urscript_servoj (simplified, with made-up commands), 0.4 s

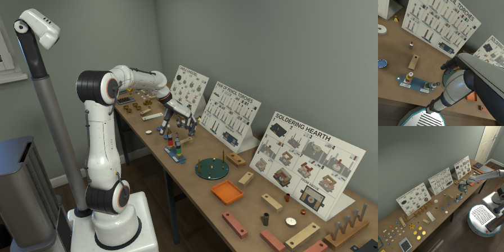R joints -55 7 106 -44 66 50, 408 407 170, -20 -2 -98, 98 0 -20, 128, tips 24 -10 177, 31 146 178, 7 133 179, -14 56 91, -30 56 83. Torso joints 457. Base. Camera 153 -734 827, 24 85 -48, 95 -30 -7
servoj([-0.9669, 0.1143, 1.8494, -0.7637, 1.1475, 0.8652])
rq_move(15)
set_thumb([0.024, -0.010, 0.177])
set_index([0.031, 0.146, 0.178])
set_middle([0.007, 0.133, 0.179])
set_ring([-0.014, 0.056, 0.091])
set_little([-0.030, 0.056, 0.083])
set_torso([0.457])
set_base([0.000, 0.000, 0.0000])

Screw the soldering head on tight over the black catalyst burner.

servoj([-0.9674, 0.1116, 1.8445, -0.7646, 1.1558, 0.8596])
rq_move(13)
set_thumb([0.021, -0.005, 0.177])
set_index([0.034, 0.143, 0.178])
set_middle([0.009, 0.139, 0.178])
set_ring([-0.014, 0.057, 0.093])
set_little([-0.030, 0.056, 0.084])
set_base([0.000, 0.000, -0.0001])
